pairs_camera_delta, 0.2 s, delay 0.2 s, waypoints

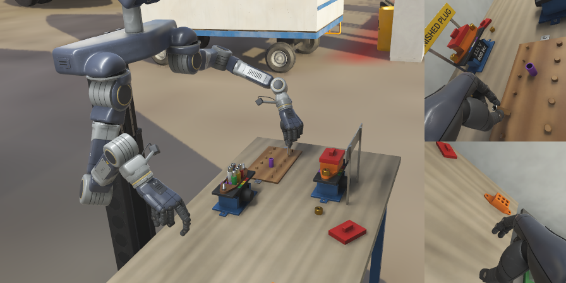R -109 220 1167, 7 91 40, 88 13 -45, 69, tips 15 5 125, 24 88 126, 6 89 126, -10 40 66, -21 39 60. L 309 9 1802, 8 91 40, -29 -36 89, 0, tips 15 -36 124, 16 -58 125, 7 -44 70, -10 -40 62, -21 -40 56. Base. Camera 1668, -7 -91 -40

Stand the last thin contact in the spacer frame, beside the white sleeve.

R: position x=+0 y=+0 z=+0 rotation rx=+0.1 ry=+0.1 rz=-0.1 grip=+2 thumb thumb_x=+0 thumb_y=+0 thumb_z=+0 index index_x=+0 index_y=+0 index_z=+0 middle middle_x=+0 middle_y=+0 middle_z=+0 ring ring_x=+0 ring_y=+0 ring_z=+0 little little_x=+0 little_y=+0 little_z=+0 | L: position x=-29 y=-46 z=-54 rotation rx=+0.0 ry=+0.1 rz=+0.0 grip=-1 thumb thumb_x=+0 thumb_y=-4 thumb_z=-1 index index_x=+0 index_y=+5 index_z=-2 middle middle_x=+0 middle_y=+0 middle_z=-3 ring ring_x=+0 ring_y=+0 ring_z=-2 little little_x=+0 little_y=+0 little_z=-3 | base forward=+0 left=+0 turn_left=+0.0
